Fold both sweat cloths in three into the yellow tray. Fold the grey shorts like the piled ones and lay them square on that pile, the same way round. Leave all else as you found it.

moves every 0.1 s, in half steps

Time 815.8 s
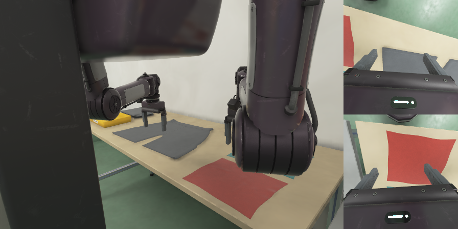C514 R557566402500600500423500564110e533525316 L478572481500600500423500564110e449523395

R500498497 L500498497
B503504496
B511513486
B522525473
R500502507 B531534463
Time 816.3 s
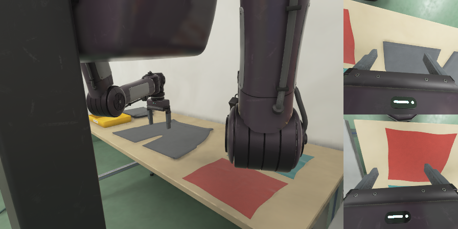C514 R560566405500600500427500569110e532525321 L485571489500600501427500569110e451523404

B535538459
B533537461
B527530468
B517519479
B506507491
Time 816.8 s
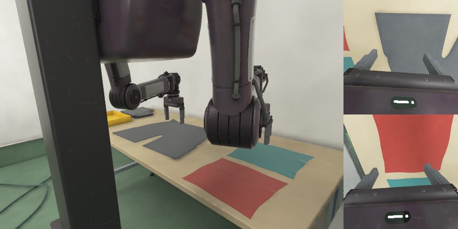C514 R566567419500600499436501576110e528525336 L501573511500600499436501576110e458524429

hold
hold
hold
hold
hold
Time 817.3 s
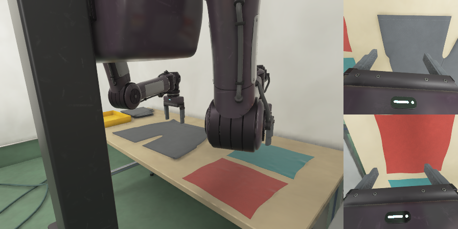C514 R567567417500600500436500577110e528525336 L502572509500600500436500577110e459523429

hold
hold
hold
hold
hold
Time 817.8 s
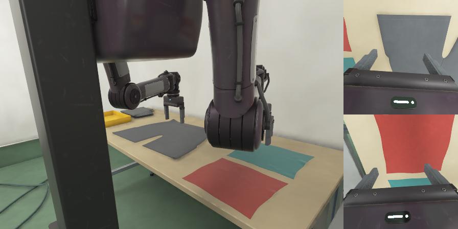C514 R566566417500600500436500577110e528525336 L502572509500600500436500577110e459524429

R500508500e502508507 L500508500e504508505
R500522500e502522504 L500522500e502522504
R500536497e502536504 L498534499e502534504
R500546497e500540503 L500544497e502540504
R500550497e500542503 L500548497e503540502
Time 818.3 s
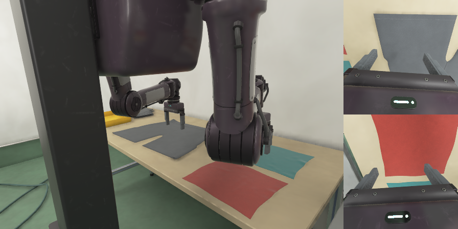C514 R566576418500600499436500577110e528532336 L502581509500600500436500577110e459530429

R500546497e500540503 L500544497e503540502
R500540497e502540504 L500538497e502540504
R500538497e502540504 L500540497e502540504
R500536497e502540504 L500538497e502540504
R500538497e502540504 L500538497e502540504
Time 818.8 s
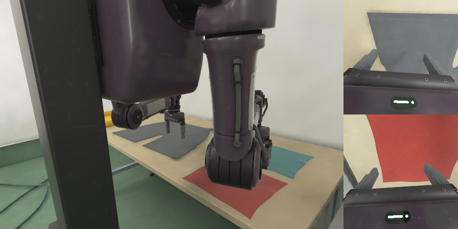C514 R566586417500600499436500577110e528543336 L502592509500600500436500577110e459542429

R500540497e502540504 L500536497e502540504
R500538497e502540504 L500536497e502540504
R500530497e501540506 L500528497e502540504
R500516497e501530506 L500516497e502528504
hold
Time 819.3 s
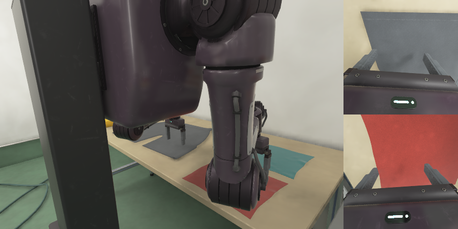C514 R566595417500600500436500577110e528554336 L502601509500600500436500577110e459552429

hold
hold
hold
hold
R498502493501500498497 L505496484501500498497
R494502488504500495493 L506496468504500495493
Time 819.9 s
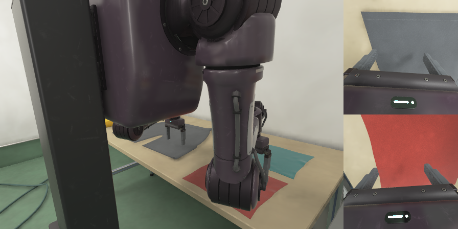C514 R566595417500600500436500577110e528554336 L502600508501600500436500577110e458552428

R493504482506500495500 L506496458506500495500
R493506480506500495490 L509494454506500495488
R491506478505500494500 L511494451505500494500
R490506480506500492494 L511496448506500492494
R491508478506500492500 L513498445506500492500
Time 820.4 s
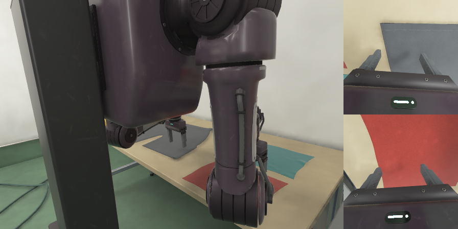C514 R564597413507600505436500577092e526554327 L504599496507600506436500577092e454554416

R489508477508500493495 L514496441506500492494
R488508476509500492500 L513498438509500492500
R486508475509500492493 L512498437509500492494
R487508473509500492500 L513500435507500490500
R486510475507500490494 L514502433507500490494
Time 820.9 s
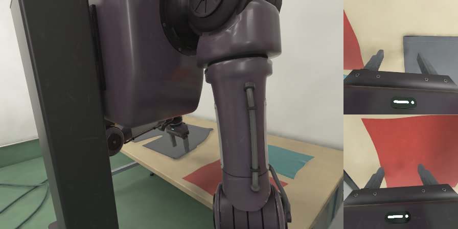C514 R561599406514598512436500577080e527553313 L508599479515598513436500577080e445553401

R486512475507500490500 L514506433507500490500
R487512473509500492494 L514506433507500490494
R487510473509500492500 L513508432509500492500
R486510475508500489494 L513510432509502492494
R487512478508500489500 L513512435507502490500e451480486
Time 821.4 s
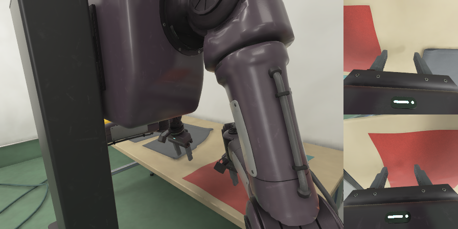C514 R557603400524595520436500577062e536548299 L512601461523595520436499577062e429549393

R487512478509500492494 L513512438507500490494e455482494
R487512478508500493500 L513514438507500490500
R487510478508500493495 L511514441507500490495
R487510481508500493500 L510514445506500492500
R487512481506500492496 L509514447506500492496
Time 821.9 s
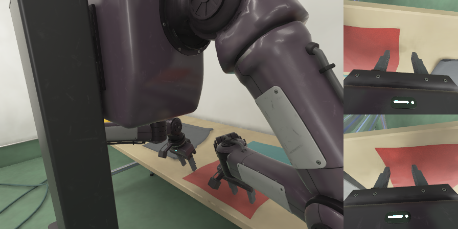C514 R554606394531591526436499577051e551540292 L515605444531591526436500577051e418544394

R489510482506500492500 L508512452508500493500
R491508481505500494497 L509512454506500495497
R492508484504500495500 L507512460504502495500
R492506487504500495500 L505510466504502495500
R494504491 L501504481502500497500
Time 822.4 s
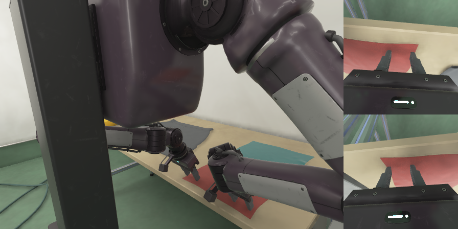C514 R552608390536588530436500577044e560536294 L517608433536588530436500577044e415543393

L499500494
hold
hold
R497498500
hold
R497498500
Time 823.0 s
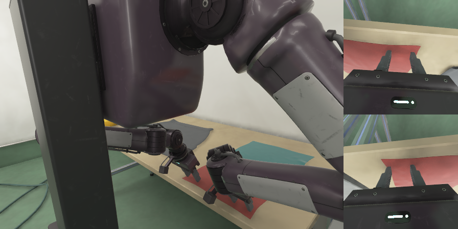C514 R552609389537588530436500577044e560536294 L518608432537588531436500577044e415543393

R496496499 L497498500
hold
hold
hold
R497502500 L498502499
R497506500 L497504498
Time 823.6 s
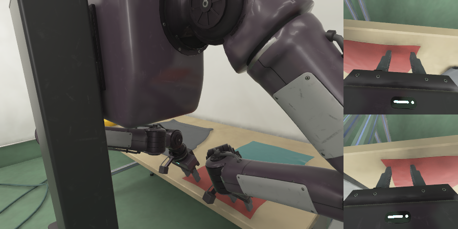C514 R551609389537588530436500577044e560536294 L518609432537588531436500577044e415543393

R498506499 L497506498
R497506498 L497508498
R497508498 L497510498
R496508499 L497508498
R497508500 L497508498
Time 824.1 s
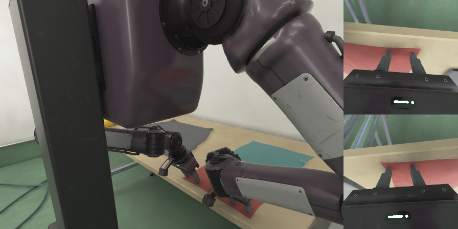C514 R551611389537588531436500577044e559537294 L517610432537587531436500577044e415543393

R498508499 L497510498
hold
L497512498
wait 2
R498506499500498500490 L497508498499500502490
R497504500500498500490 L497506498499500502490
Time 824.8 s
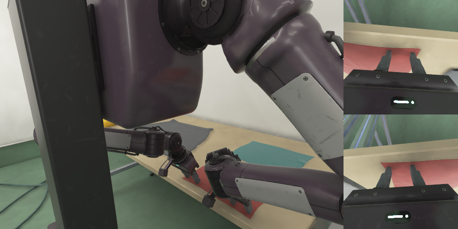C514 R551611389537587531436500577044e560537294 L517610432538587532436500577044e415542393

R496502502499500502490 L498506496499500502490
R495502504 L500506493499500502490
R492502504500500500490 L502506494499500502490
R492502504500500500490 L502506494499500502490
R494502505500500500490 L502506494
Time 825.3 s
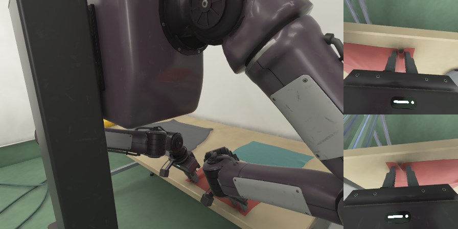C514 R550611390537588531436500577025e559537296 L518610430537587531436500577020e416543392

R494502505500500500490 L502506494499500502492
R494502505 L503506492
R495502504500500500493 L502506494500502500496
R494502505e504502508 L503506492
R494502505500500500495e505502511 L503506492499500502495
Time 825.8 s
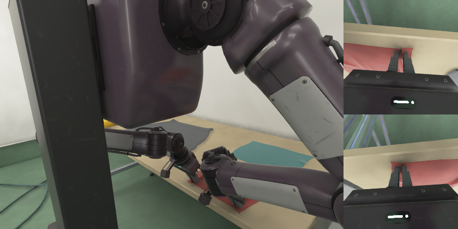C514 R549611391537587531436500577002e560538298 L519610429537587531436500577010e417543392

R494502505 L503506492499500502495
R494502505 L503506492499500502495
R494502505 L503506492
R495502504 L502506494
hold
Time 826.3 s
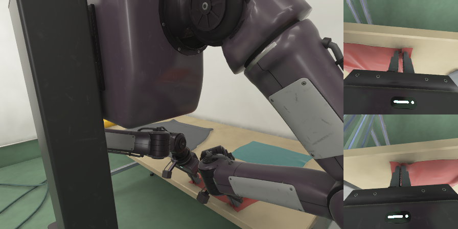C514 R548611393537587531436500577002e560539300 L520610428537588531436500577010e418544392

hold
hold
Le493504522
L500506497e488510561
Le488512588
Le492510596
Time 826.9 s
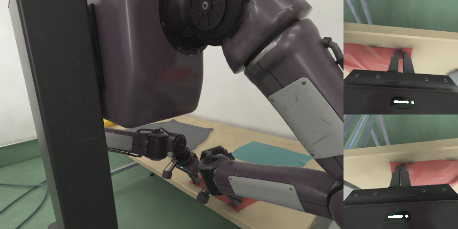C514 R548611393537587531436500577002e560539300 L521610427537588531436500577010e417546403

Le497506595
Le503502594
Le508498590
Le512492585
Le515488581
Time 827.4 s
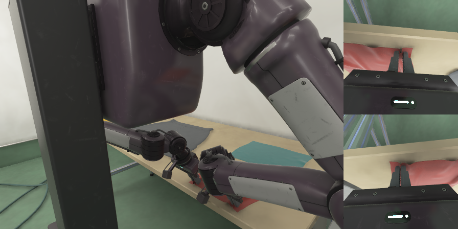C514 R548611393537587531436500577002e560539300 L521610427537588531436500577010e419546428

L497506500500500500500e519486576
Le521486573
Le523484567
Le524480562
Le526478556
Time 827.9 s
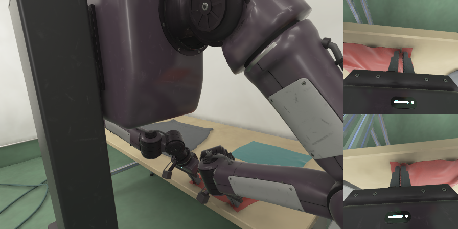C514 R548611393537588531436500577002e560539300 L521610427537587531436500577010e425541447

Le525478551
Le524478548
L497506500e524476545
Le525476541
Re503498502 Le522480534
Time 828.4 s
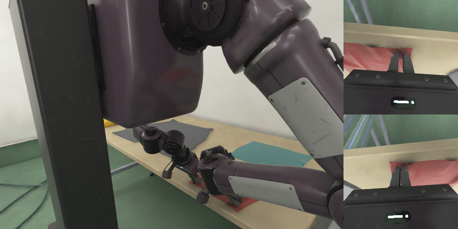C514 R548611393537588531436500577002e560539300 L521610427537587531436500577010e433535460

R497502500e526490512
Re545478520
Re548472523
Re543472522
Re539474521
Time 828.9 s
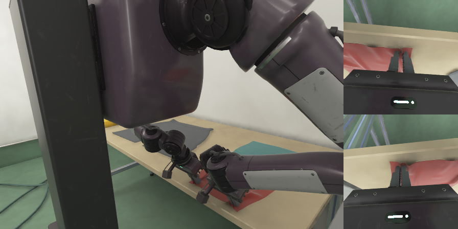C514 R548611393537587531436500577002e571533305 L521610427537588531436500577010e435533462

Re536474522
Re532474521
Re528476523
Re525478523
Re523480527
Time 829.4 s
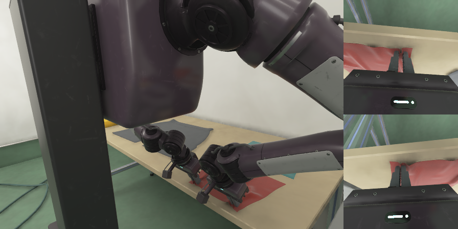C514 R548611393537587531436500577002e580526313 L521610427537588531436500577010e435533462

Re520482527
Re518484530
Re515484533
R497504498e514484535
Re512484538
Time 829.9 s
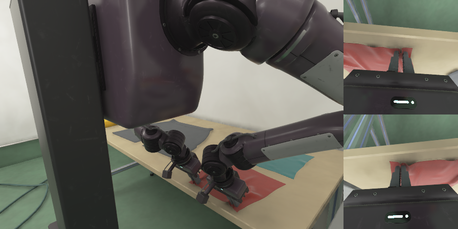C514 R548611393537587532436500577002e586520322 L521610427537588531436500577010e435533462

Re511484543
R498500499496500502500e506492532 L497502500499500502500
R500492500494500505500 L499494502496500505500
R502484501494500508500 L502488501495500506500
R502482501494500508500 L504482501495500506500
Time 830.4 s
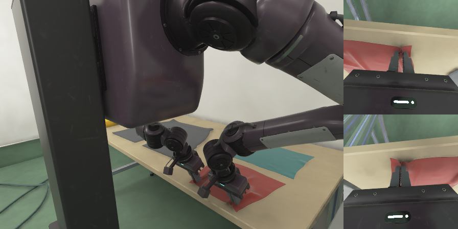C514 R548608393533590528436500577002e586520325 L521609428534590528436500577010e431534460

R505480504495500506500 L506480499494500508500
R508480506492500507500 L508478503491500508500
R510480507491500508500 L507480508491500508500
R511482508490500510500 L507480510493500510500
R513480509490500510500 L513478512493500510500
